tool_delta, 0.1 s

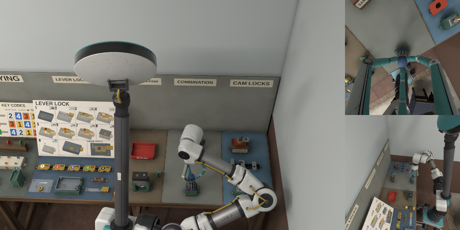R 39 1535 999, 0 100 0, 38 0 -92, 25, tips 0 -19 199, 16 9 200, -16 10 199. Base. Camera 1668, -2 74 67, 100 3 0

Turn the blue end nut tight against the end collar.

R499500500500500571485t500510497i486491494m514491494 B500500500
